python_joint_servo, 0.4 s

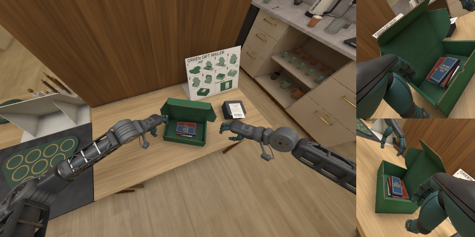R joints 51 84 -71 123 96 -26 -24, 456 -246 942, 15 21 -97, 62 74 25, 38, tips 15 20 124, 24 74 125, 7 74 125, -10 40 66. L joints 35 47 -50 120 42 -58 25, 498 93 926, 10 -13 -99, -80 58 -16, 70, tips 15 -4 125, 24 -89 125, 7 -89 125, -10 -40 66. Torso joints 357. Base. Head 0 60. Camera 226 0 1505, 50 0 -87, 0 -100 0
right.servo_j([0.892, 1.465, -1.239, 2.145, 1.672, -0.452, -0.415])
right.gripper.move(0.038)
right.move_thumb(0.015, 0.020, 0.124)
right.move_index(0.024, 0.074, 0.125)
right.move_middle(0.007, 0.074, 0.125)
right.move_ring(-0.010, 0.040, 0.066)
left.servo_j([0.613, 0.819, -0.878, 2.100, 0.730, -1.011, 0.436])
left.gripper.move(0.070)
left.move_thumb(0.015, -0.004, 0.125)
left.move_index(0.024, -0.089, 0.125)
left.move_middle(0.007, -0.089, 0.125)
left.move_ring(-0.010, -0.040, 0.066)
torso.move(0.357)
base.move(0.000, 0.000, 0.000)
head.move(0.000, 1.047)

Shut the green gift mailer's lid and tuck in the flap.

right.servo_j([0.849, 1.412, -1.182, 1.986, 2.155, -0.497, -0.645])
right.gripper.move(0.039)
right.move_middle(0.007, 0.074, 0.126)
left.servo_j([0.628, 0.864, -0.789, 1.927, 1.192, -0.859, 0.213])
left.gripper.move(0.043)
left.move_thumb(0.015, -0.018, 0.125)
left.move_index(0.024, -0.075, 0.125)
left.move_middle(0.007, -0.076, 0.125)
head.move(-0.002, 1.047)
